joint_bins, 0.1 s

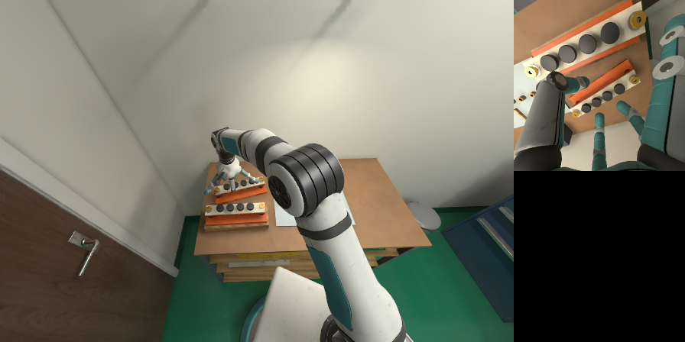R joints -54 43 78 0 59 15, 430 519 1070, 0 0 -100, 78 63 0, 60, tips 0 -38 147, 113 -37 129, 22 30 146, -22 31 147, -111 -36 131. Torso joints 796. Base. Camera 13 220 1738, 60 25 -76, 39 -92 0

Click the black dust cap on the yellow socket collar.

done
